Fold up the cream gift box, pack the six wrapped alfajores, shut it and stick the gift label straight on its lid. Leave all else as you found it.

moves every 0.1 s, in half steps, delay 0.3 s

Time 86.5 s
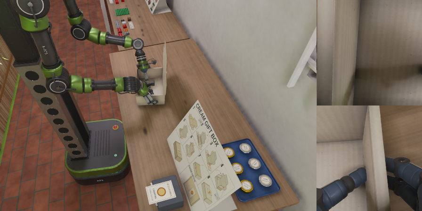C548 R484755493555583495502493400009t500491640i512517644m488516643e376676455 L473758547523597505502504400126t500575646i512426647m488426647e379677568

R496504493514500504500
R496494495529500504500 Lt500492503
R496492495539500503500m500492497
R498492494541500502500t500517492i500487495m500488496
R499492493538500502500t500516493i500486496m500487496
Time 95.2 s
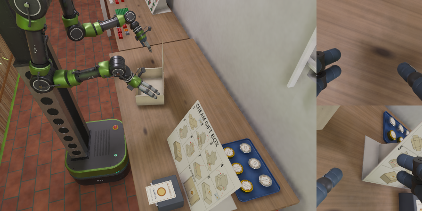C548 R485710459579556473530427438066t500458645i512542647m488541647e360673456 L471733600528593522548506413069t500544645i512457647m488458647e369677566

R507470444457480502500
R504472444457480505500
R500474442458480507500
R498474442458480509500
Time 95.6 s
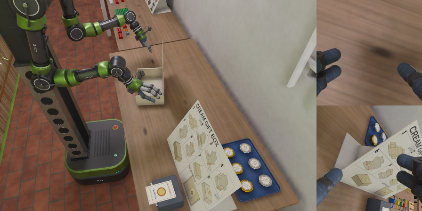C548 R487704449583547471536414463066t500458645i512542647m488541647e361673458 L471733600528593522548506413069t500544645i512457647m488458647e369677566

R493476443461482512500
R490476442460482515500
R486478441460482518500
R482480439462482520500
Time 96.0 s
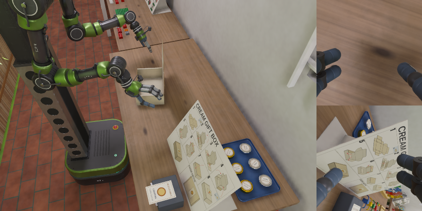C548 R487699438585544470544411494066t500458645i512542647m488541647e363674460 L471733600528593522548506413069t500544645i512457647m488458647e369677566

R478480440461484522500
R475482440463484524500
R472482440464486526500
R470484437467486529500
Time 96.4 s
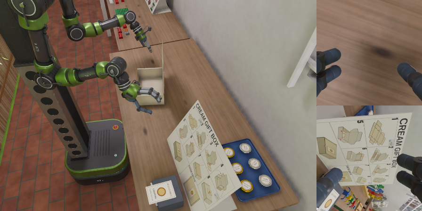C548 R485696429583547470553417517066t500458645i512542647m488541647e364674461 L471733600528593522548506413069t500544645i512457647m488458647e369677566

R468484435466488531500
R467484431469490534500
R466484426470492536500
R467484421473492539500
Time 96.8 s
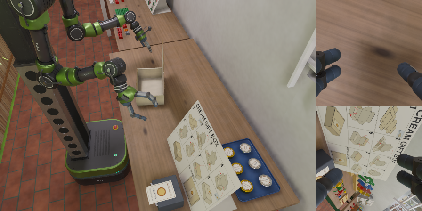C548 R479693417577554466564435541066t500458645i512542647m488541647e367675463 L471733600528593522548506413069t500544645i512457647m488458647e369677566

R465486419476494539500
R462484419477494541500
R457484419480496541500
R453482417482498544500
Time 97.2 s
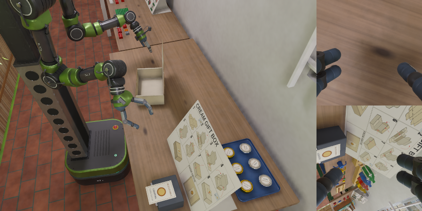C548 R474691405567564462572455553066t500458645i512542647m488541647e372676463 L471733600528593522548506413069t500544645i512457647m488458647e369677566

R449482415484500546500
R451482421485500544500
R463486445489500530500
hold
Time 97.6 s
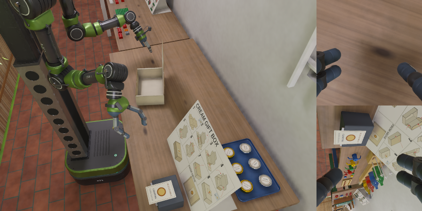C548 R466689391551574456579481559066t500458645i512542647m488541647e379677462 L471733600528593522548506413069t500544645i512457647m488458647e369677566

hold
hold
hold
hold
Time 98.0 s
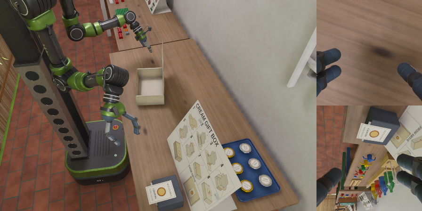C548 R460687382538579452580498559066t500458645i512542647m488541647e385677459 L471733600528593522548506413069t500544645i512457647m488458647e369677566

hold
hold
R496500498 L496498501
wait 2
R497498500
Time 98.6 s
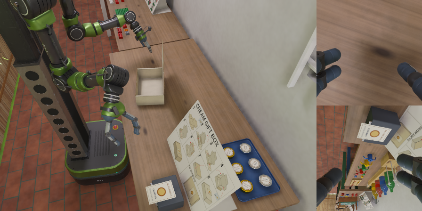C548 R460687382538579451581498559066t500458645i512542647m488541647e385677459 L471733600528593522548506413069t500544645i512457647m488458647e369677566

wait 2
R498494501 L500494500
R498480501e502482499 L500480500e501482502
R497462500e502464499 L498462501e501464502
R499448498e502450499 L497448500e500450500
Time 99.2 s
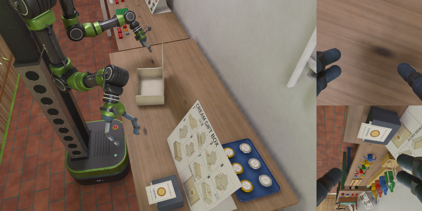C548 R460687382538579451581498559066t500458645i512542647m488541647e385677459 L471733600528593522548506413069t500544645i512457647m488458647e369677566

R497446500e502448499 L497446500e500448500
R497452500e500448500 L497452500e500448500
R497466500e498462501 L497468500e501462502
hold
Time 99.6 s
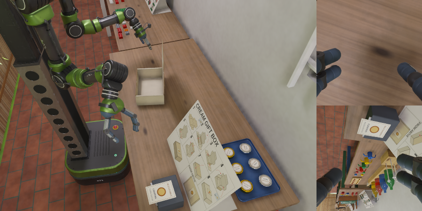C548 R460680382538579451581498559066t500458645i512542647m488541647e385672459 L471727600528593522548506413069t500544645i512457647m488458647e369672566

R498496501
hold
hold
hold
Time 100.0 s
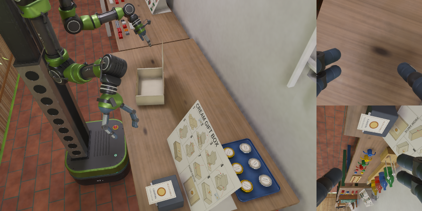C548 R460675382538579451581498559066t500458645i512542647m488541647e385665459 L471722600528593522548506413069t500544645i512457647m488458647e369665566

L498498501
B501495505
R497498500 B503487513
B505479521
B507471529
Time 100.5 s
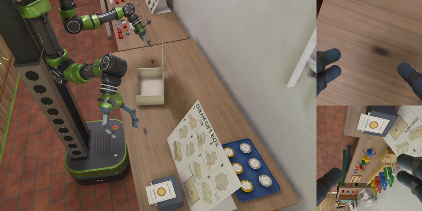C548 R461675382538579452580498560066t500458645i512542647m488541647e385665459 L471722600528593522549506413069t500544645i512457647m488458647e369665565

B509463537
B511456544
B512450550
B514445555
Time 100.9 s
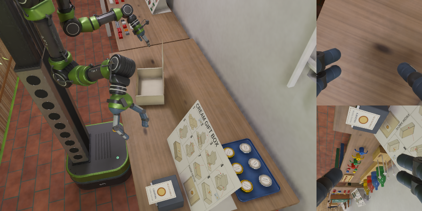C548 R473675380541579454576498565066t500458645i512542647m488541647e391665453 L468722599527593524555505416069t500544645i512457647m488458647e369665559

B515441559
B516439562
B517437565
B518435566
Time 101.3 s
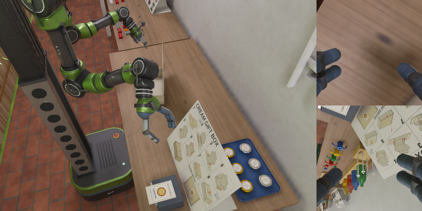C548 R500675378548579461565498576066t500458645i512542647m488541647e407665438 L462721593523593528567506426069t500544645i512457647m488458647e370665539

B517435565
B516437564
B516440561
B515443558
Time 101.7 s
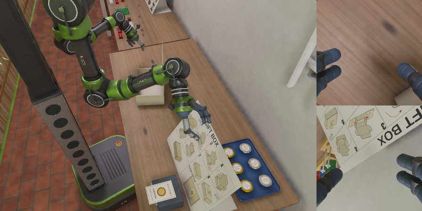C548 R535675381554579471549498587066t500458645i512542647m488541647e432665423 L456721585517593532580506440069t500544645i512457647m488458647e376665515

B513448553
B512454547
L496500501 B510460540
B508466534
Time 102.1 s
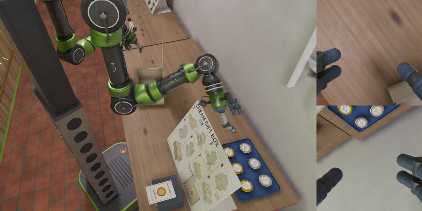C548 R570675392559579483531498595066t500458645i512542647m488541647e463665411 L451721575510593534590506457069t500544645i512457647m488458647e388665488

B506474526
B504483517
B501492509
hold
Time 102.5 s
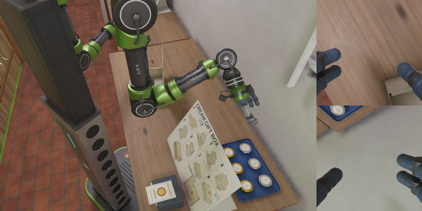C548 R586675400560579488522498598066t500458645i512542647m488541647e476665408 L450722571507593535594506466069t500544645i512457647m488458647e394665479

hold
hold
hold
hold
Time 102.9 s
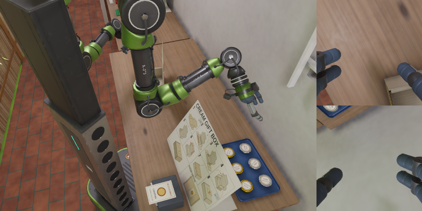C548 R589675402560579490519498598066t500458645i512542647m488541647e481665408 L449722570506593535595506468069t500544645i512457647m488458647e397665476

R505546503502498514500
R506592508502496527500
R506624513503496537500
R507632515504496539500
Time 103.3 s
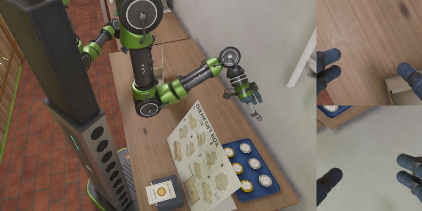C548 R588675402560579490519498598066t500458645i512542647m488541647e481665408 L449722570506593535595506468069t500544645i512457647m488458647e397665476

R507634515505496540500
R507634515505498540500
R507634515505498540500
R509634516507500539500
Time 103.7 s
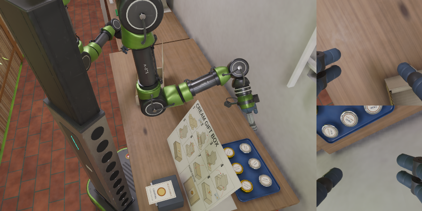C548 R590696404542590493517500599066t500458645i512542647m488541647e486665409 L449722570506593535595506468069t500544645i512457647m488458647e397665476

R509634513507500539500
R509626513506502537500
R505588509505502527500
hold
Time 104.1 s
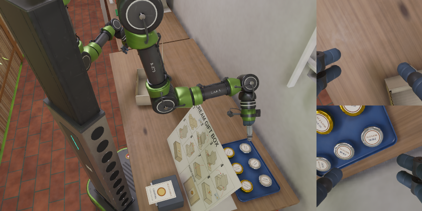C548 R591721407519598497516500599066t500458645i512542647m488541647e496664411 L449722570506593535595506468069t500544645i512457647m488458647e397665476

hold
hold
hold
hold
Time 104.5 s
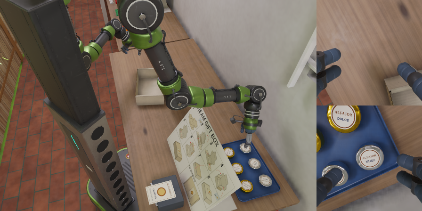C548 R592735409504600499517500598066t500458645i512542647m488541647e509661413 L449722570506593535595506468069t500544645i512457647m488458647e397665476

hold
R513538497499504493500
R525574495498508488500
R526592494
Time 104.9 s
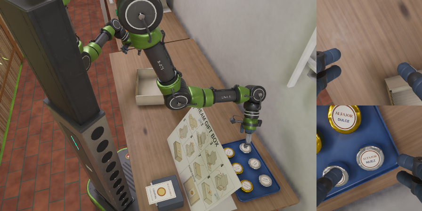C548 R592735409505600499517500598066t500458645i512542647m488541647e509661413 L449722570506593535595506468069t500544645i512457647m488458647e397665476

R517584496499506493500
R507570496
R502556499
R497534500
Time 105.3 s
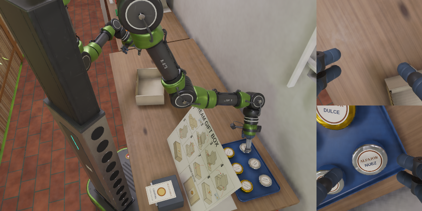C548 R596747408509600498521500598066t500458645i512542647m488541647e514659413 L449722570506593535595506468069t500544645i512457647m488458647e397665476

hold
hold
hold
hold
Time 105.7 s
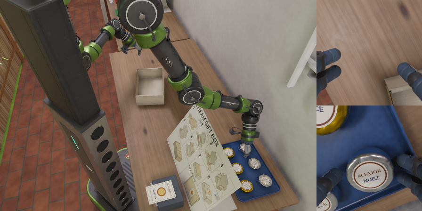C548 R596756408510599498522500598066t500458645i512542647m488541647e521656414 L449722570506593535595506468069t500544645i512457647m488458647e397665476

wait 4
Rt500508500i500492500m500492500
Rt500502500i500499500m500499500
Rt500506499i500496499m500496499
Rt500505500i500495500m500495500
Ri500495500m500495500
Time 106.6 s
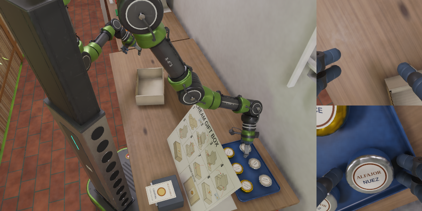C548 R596756408510599498522500598063t500459645i512540647m488540647e521656414 L449722570506593535595506468069t500544645i512457647m488458647e397665476

Rt500505500i500495500m500495500
Rt500501500i500499500m500499500
Rt500505499i500496499m500496499
Rt500509498i500493499m500493499
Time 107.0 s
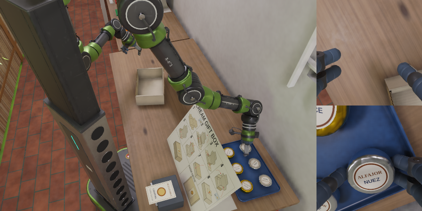C548 R596756408510599498522500598050t500466645i512534647m488534646e521656414 L449722570506593535595506468069t500544645i512457647m488458647e397665476

Rt500511498i500492499m500491499
R499476498
R499436498t500511498i500491499m500491499
R490406513500494500500
R475400535500486503500
R455418565500476503500
R439444586500468506500
